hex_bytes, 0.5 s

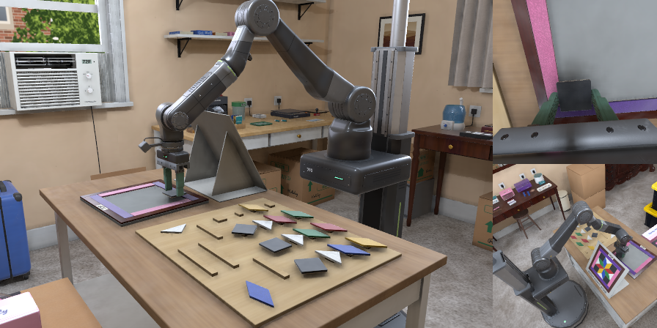R -216 386 1195, 0 100 0, -66 0 75, 53. Base. Camera 428, 0 25 97, 100 0 0

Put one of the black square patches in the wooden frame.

8008308468097F57EC8CA800800800
